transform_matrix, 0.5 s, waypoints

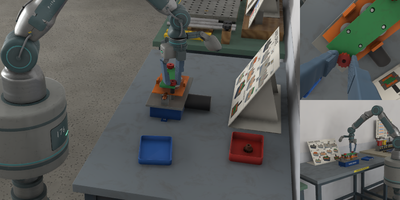R 546 207 145, 1 1 -100, 82 57 1, 27. Base. Camera 867 -1450 941, -22 86 -46, 97 25 2
matrix: -0.569 0.822 0.006 0.546 0.822 0.569 0.007 0.207 0.002 0.009 -1.000 0.145; gripper: 0.027
base: 0.000 0.000 0.000

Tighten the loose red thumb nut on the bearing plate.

matrix: -0.591 0.807 -0.004 0.545 0.807 0.591 0.006 0.208 0.007 0.000 -1.000 0.146; gripper: 0.037
